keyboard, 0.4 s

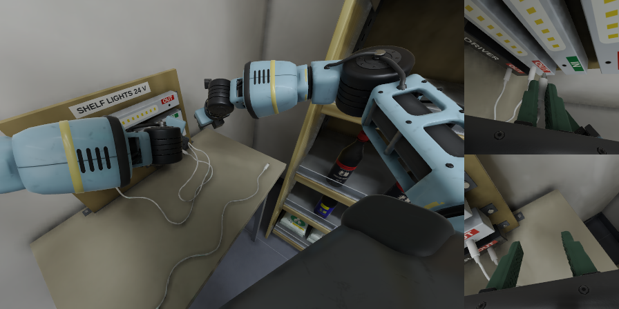R -90 344 543, -30 75 59, 83 -10 54, 52. L -184 321 436, -22 50 84, 35 -76 55, 10. Base. Camera 499, 0 68 73, 100 0 0

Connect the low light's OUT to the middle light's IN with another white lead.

R> d10 f1 w8 e3 z3 L> d10 r5 w37 i2 e2 x10
